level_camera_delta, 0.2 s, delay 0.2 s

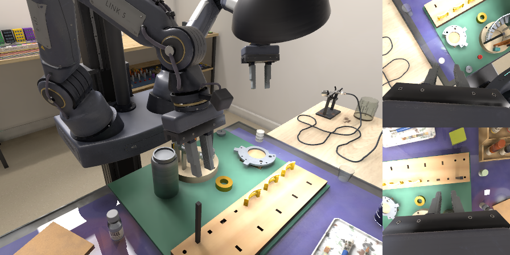R 22 311 378, 17 97 -19, -77 0 -64, 22. L 224 289 761, 4 91 -42, -100 0 -10, 35. Base. Camera 488, 0 51 86, 100 0 0

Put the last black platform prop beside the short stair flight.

R490516443500499500500 L500500500 B500500500
